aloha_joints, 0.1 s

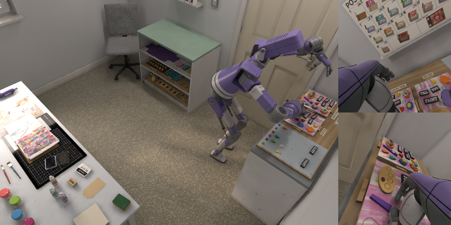R joints 102 31 -99 103 56 -42 26, 478 33 44, 0 0 -100, 53 85 0, 8, tips 18 30 106, 18 64 108, 6 44 65, -10 42 58. L joints 117 44 -46 118 71 -114 60, 476 162 399, 0 0 -100, -100 0 0, 96, tips 15 12 123, 21 -106 124, 4 -106 125, -13 -107 122. Torso joints 397. Base. Camera 321 -1618 1440, -37 59 -72, 84 54 1
[2.041, 0.763, -0.809, 2.066, 1.242, -1.997, 1.045, 1.00, 0.015, 0.012, 0.123, 0.021, -0.106, 0.124, 0.004, -0.106, 0.125, -0.013, -0.107, 0.122, 1.782, 0.535, -1.726, 1.804, 0.969, -0.738, 0.458, 0.09, 0.018, 0.030, 0.106, 0.018, 0.064, 0.108, 0.006, 0.044, 0.065, -0.010, 0.042, 0.058, 0.397, 0.000, 0.000, 0.000]

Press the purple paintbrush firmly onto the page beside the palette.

[2.041, 0.763, -0.809, 2.067, 1.242, -1.997, 1.046, 1.00, 0.015, 0.012, 0.123, 0.021, -0.106, 0.124, 0.004, -0.106, 0.125, -0.013, -0.107, 0.122, 1.773, 0.518, -1.726, 1.780, 0.965, -0.732, 0.454, 0.09, 0.018, 0.030, 0.106, 0.017, 0.064, 0.108, 0.006, 0.044, 0.071, -0.010, 0.040, 0.064, 0.397, 0.000, 0.000, 0.000]
